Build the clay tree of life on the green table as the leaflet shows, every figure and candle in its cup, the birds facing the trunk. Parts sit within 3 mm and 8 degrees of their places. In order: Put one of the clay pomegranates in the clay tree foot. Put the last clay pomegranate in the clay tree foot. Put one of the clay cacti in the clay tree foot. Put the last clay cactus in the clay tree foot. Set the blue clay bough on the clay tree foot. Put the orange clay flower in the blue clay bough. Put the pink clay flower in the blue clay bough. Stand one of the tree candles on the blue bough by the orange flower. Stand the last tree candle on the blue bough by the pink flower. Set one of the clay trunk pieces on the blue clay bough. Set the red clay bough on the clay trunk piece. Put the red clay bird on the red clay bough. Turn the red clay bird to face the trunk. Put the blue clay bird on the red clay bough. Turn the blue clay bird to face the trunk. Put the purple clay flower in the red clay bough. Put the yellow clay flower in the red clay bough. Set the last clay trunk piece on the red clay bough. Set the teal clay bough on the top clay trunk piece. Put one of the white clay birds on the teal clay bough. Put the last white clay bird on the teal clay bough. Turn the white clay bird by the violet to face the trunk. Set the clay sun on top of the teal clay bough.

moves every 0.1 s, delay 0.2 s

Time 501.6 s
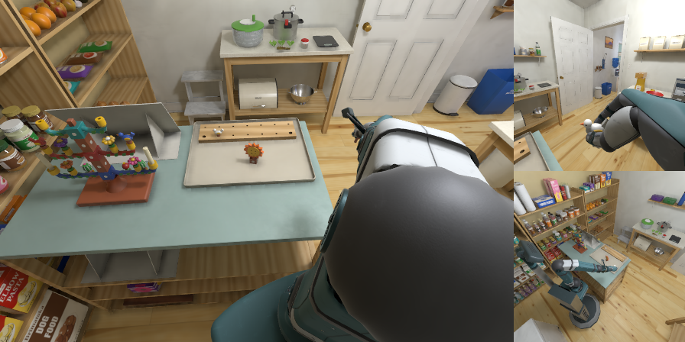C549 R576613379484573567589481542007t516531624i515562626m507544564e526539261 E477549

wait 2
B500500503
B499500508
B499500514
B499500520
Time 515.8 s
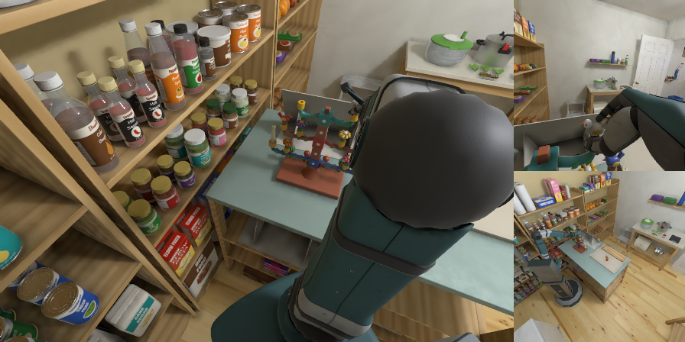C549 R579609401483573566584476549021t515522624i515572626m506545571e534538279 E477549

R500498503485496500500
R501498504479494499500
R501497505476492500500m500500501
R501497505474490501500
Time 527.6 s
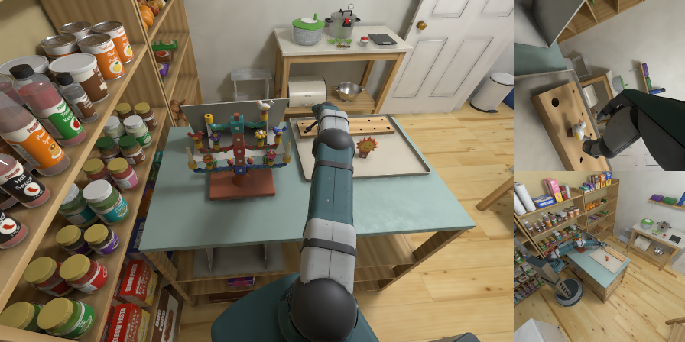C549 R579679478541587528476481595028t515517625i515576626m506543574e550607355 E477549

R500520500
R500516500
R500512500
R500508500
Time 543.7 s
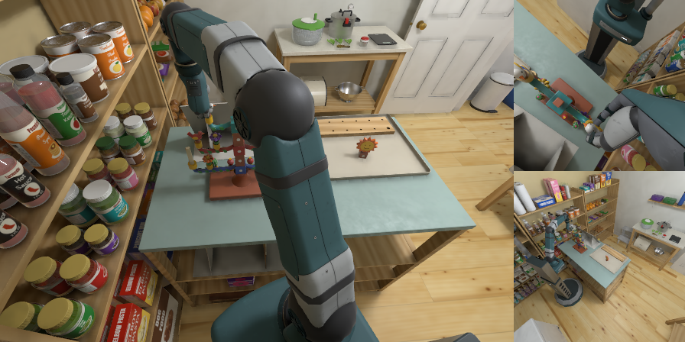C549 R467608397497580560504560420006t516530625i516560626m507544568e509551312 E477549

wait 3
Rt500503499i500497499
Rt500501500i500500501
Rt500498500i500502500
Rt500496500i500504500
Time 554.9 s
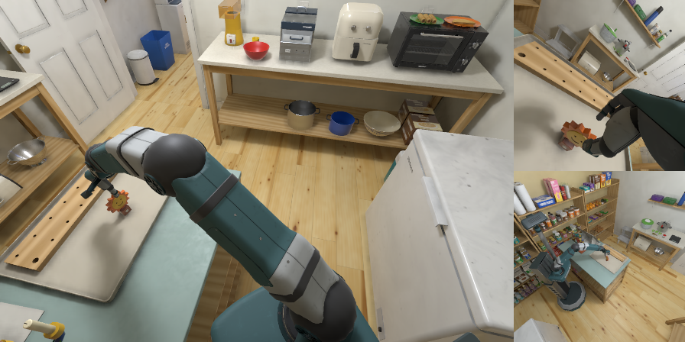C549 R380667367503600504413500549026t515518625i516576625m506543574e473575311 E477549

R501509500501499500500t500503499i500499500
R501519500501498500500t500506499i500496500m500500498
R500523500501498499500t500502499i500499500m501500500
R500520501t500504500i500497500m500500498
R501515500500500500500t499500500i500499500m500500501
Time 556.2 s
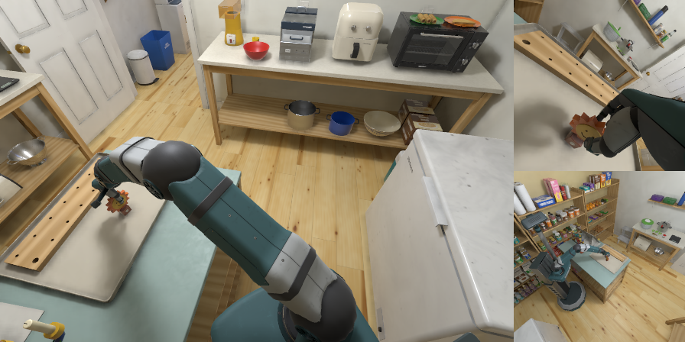C549 R380678367503600505412500547021t515521624i515572625m506543574e470580313 E477549

Rt500503500i500496500
Rt500503500i500496500
Rt500503500i500496500
Rt500503500i500496500
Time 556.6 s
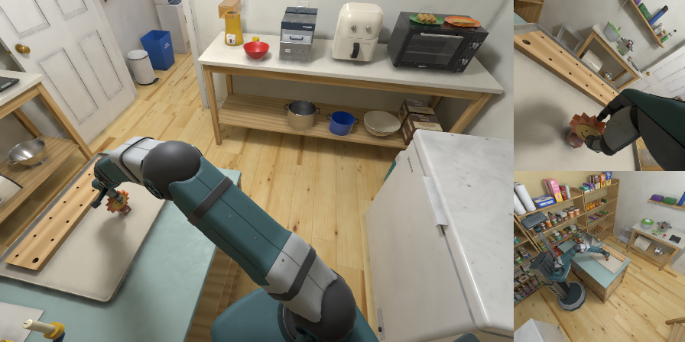C549 R380678367503600505412500547014t515526624i515568625m506543574e470580313 E477549

Rt500503500i500496500
Rt500503500i500496500
Rt500499500i500496500
Ri501496500
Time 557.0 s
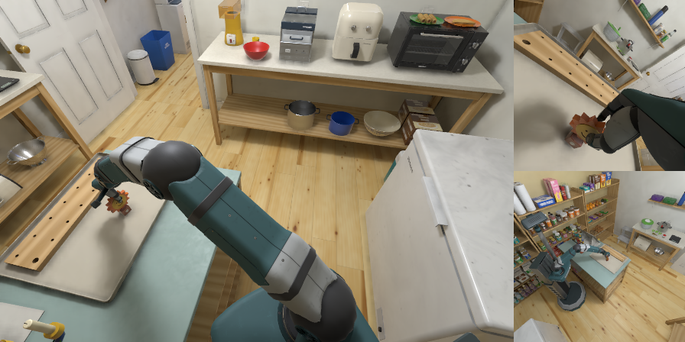C549 R380678367503600505412500547009t515529624i515563625m506543574e470580313 E477549

Rt500499500i500499500
Rt500504499i500497499m500500499
Rt500508499i500495498m500500497
Ri501494498
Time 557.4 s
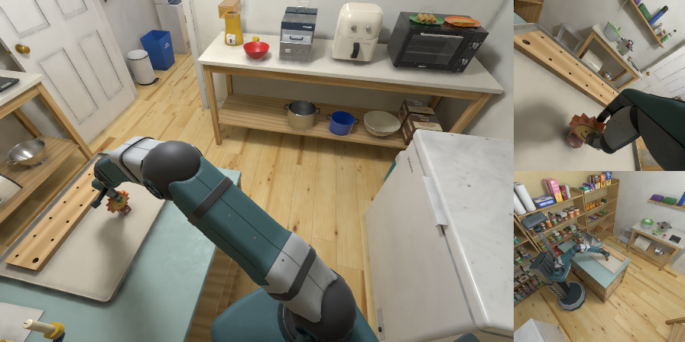C549 R380678367503600505412500547007t515529624i516559625m506543574e470580313 E477549

Rm500500497
R500499500i501494498m500500497
R500493500t501506498m500500497
R501486500i501493498m500500497
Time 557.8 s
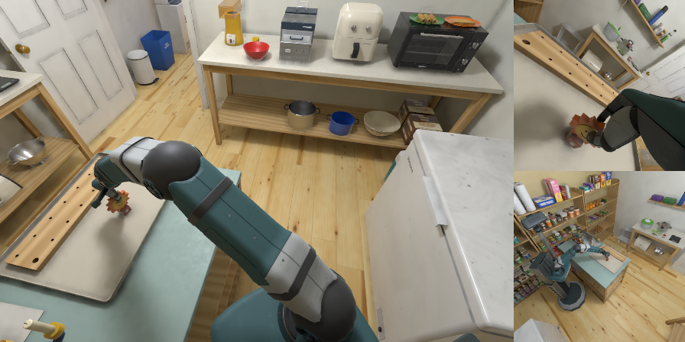C549 R380678367503600505412500547004t515532624i516559625m506544571e470580313 E477549

R502478497m500500497
R503473493
R507473483500498500500m500500497
R511474474500497500500
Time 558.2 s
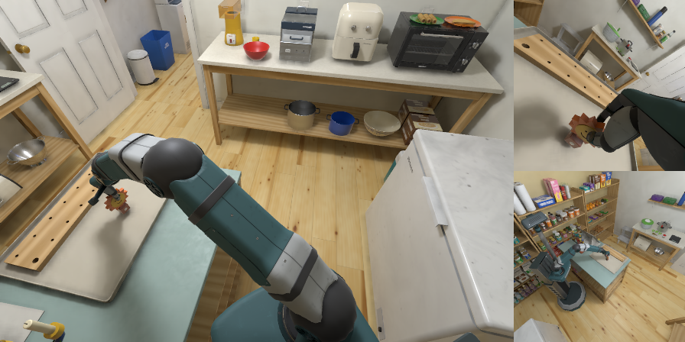C549 R381674367503600505412500547004t515532624i516559625m507544568e472577312 E477549

R516475465500496500500
R518476459500496500500m500501498
R519477455500495499500
R519479454499494499500
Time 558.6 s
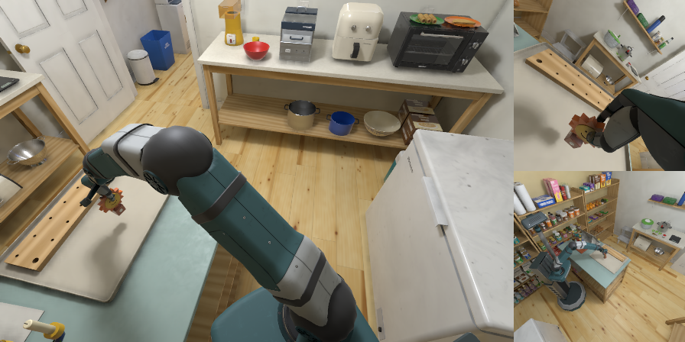C549 R385662357502600506410499544004t515532624i516558625m507544565e478566305 E477549

R519480453499494499500
R519481453499494499500
R519481453499494500500
R518481452500493500500
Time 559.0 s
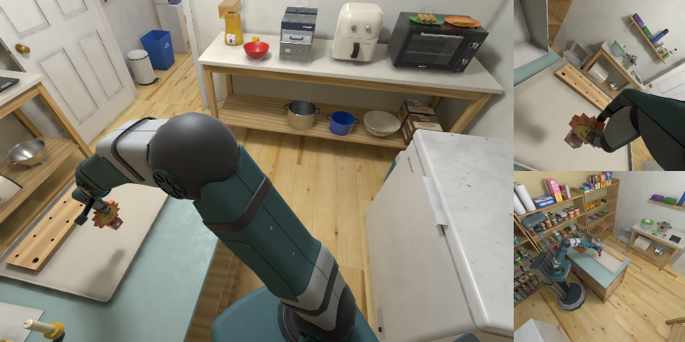C549 R393653338502600506407500537005t515532624i516558625m507545563e488554295 E477549

R517480451500492499500
R516480451499492499500
R514480451499492499500
R512479450499491499500
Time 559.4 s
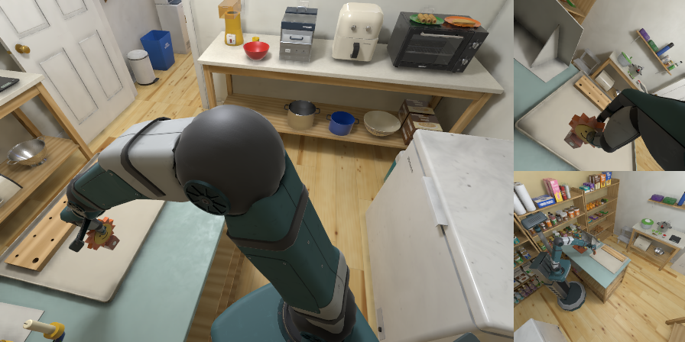C549 R401646319501600506404499527005t516532624i516558625m507545563e499545285 E477549

R509479449500490500500
R507479449500490500500
R505478449499489499500
R503477448499489499500
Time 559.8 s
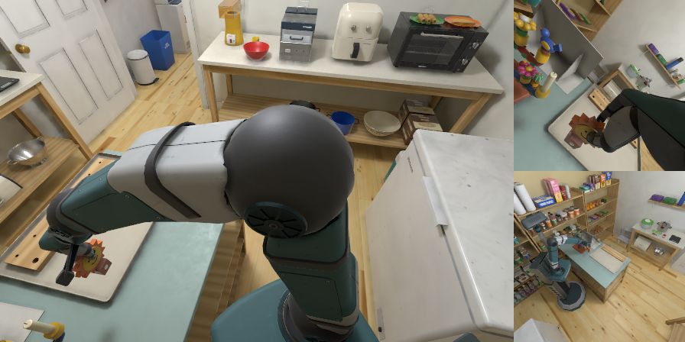C549 R407637299500600506401500514005t516532624i516558625m507545563e511541278 E477549

R501477447499489500500
R500478447499489500500
R498478447499489500500
R497478448500488500500
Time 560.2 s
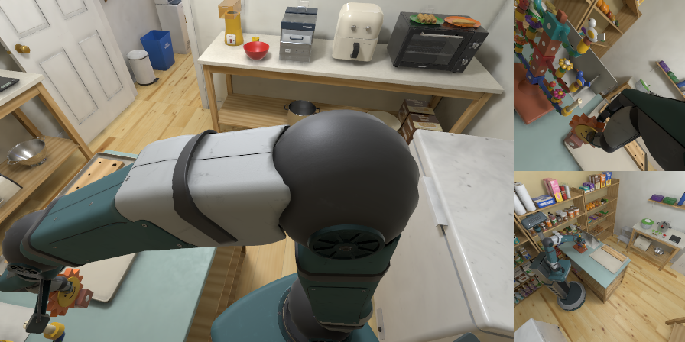C549 R409628279500600506400500498005t516532624i516558625m507545563e518539274 E477549

R496477448500488500500
R496477447499489500500
R497478450499490500500
R497480455499491500500
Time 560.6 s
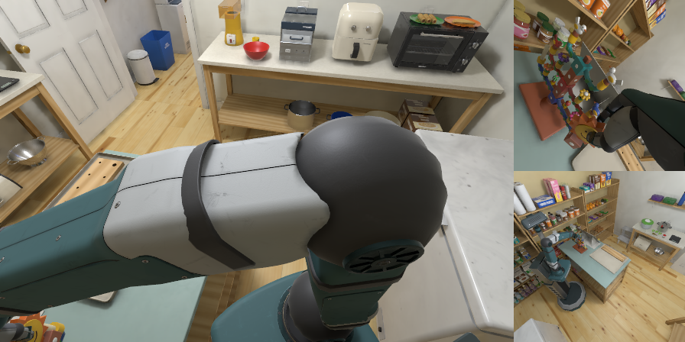C549 R408619258499600507402500482005t516532624i516558625m507545563e520539272 E477549

R498484462499493500500
R498488469499494500500
R499491478500496500500
R500494486500497500500
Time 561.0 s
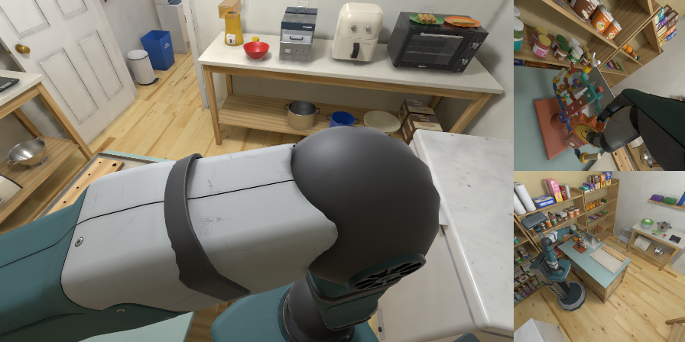C549 R406611241498600506405500469005t516532624i516558625m507545563e518539270 E477549

R500496492
hold
hold
hold
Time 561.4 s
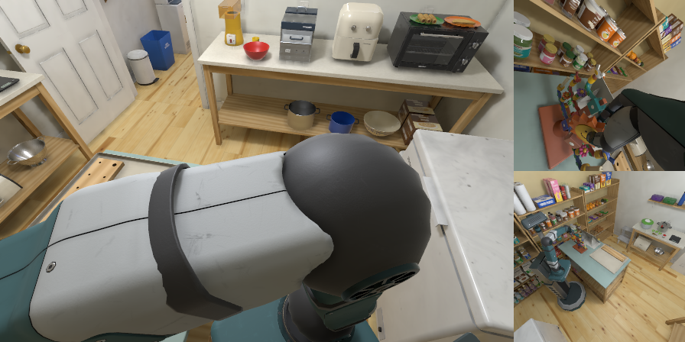C549 R406609234498600506406500465005t516532624i516558625m507545563e516540269 E477549

B499500499
B494500494
B485500483
B474501467
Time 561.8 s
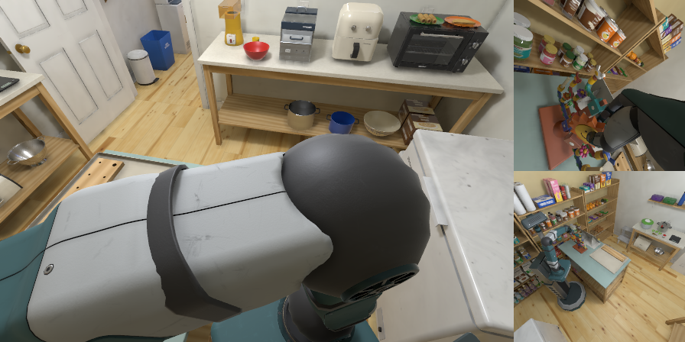C549 R406609234498600506406500465005t516532624i516558625m507545563e516540269 E477549

R502499499 B464502450
R501499501 B454503438
R500499501500501500500 B446505429
B439506422
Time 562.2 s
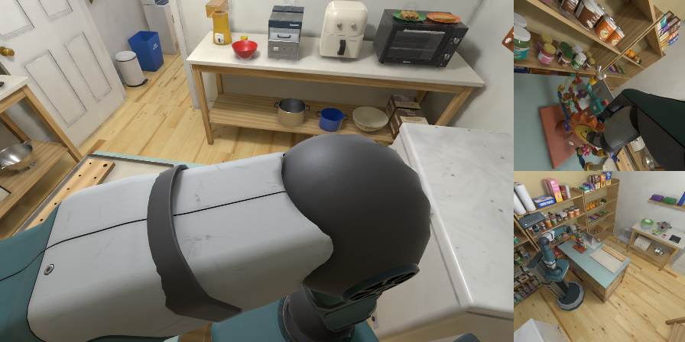C549 R406609234498600506406500465005t516532624i516558625m507545563e517540269 E477549

B435507420
R500500500 B432507419
B430507419
B430507421
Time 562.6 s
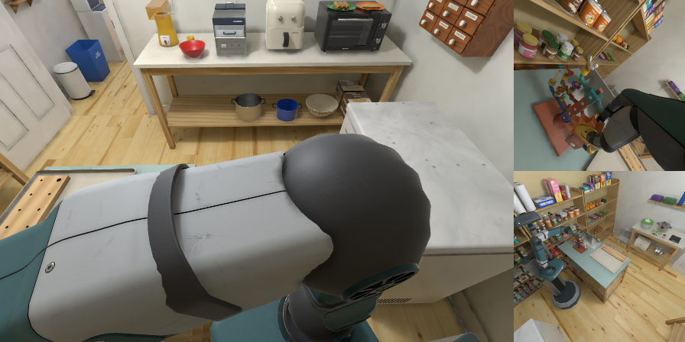C549 R406609234498600505406500466005t516532624i516558625m507545563e516540269 E477549

B433507425
B438506432
B444506441
B451505450
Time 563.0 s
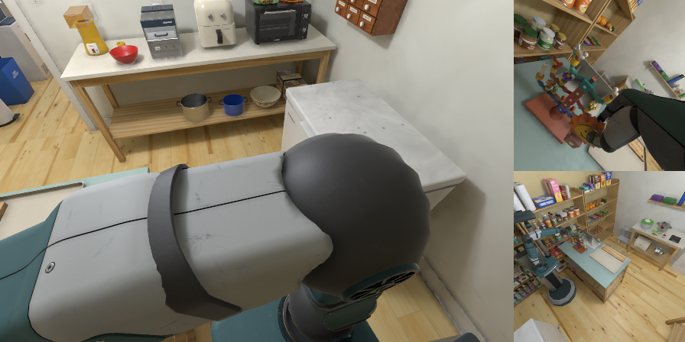C549 R406609235498600505406500466005t516532624i516558625m507545563e516540269 E477549

R500499500 B460504461
B471503473
B482503484
R500500501500500500500
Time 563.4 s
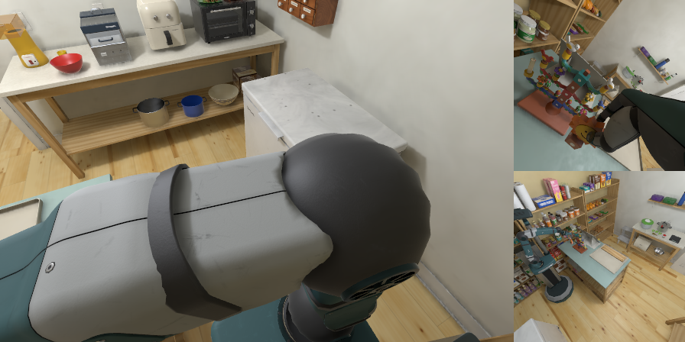C549 R406609234498600505406500466005t516532624i516558625m507545563e516540269 E477549

hold
hold
hold
hold
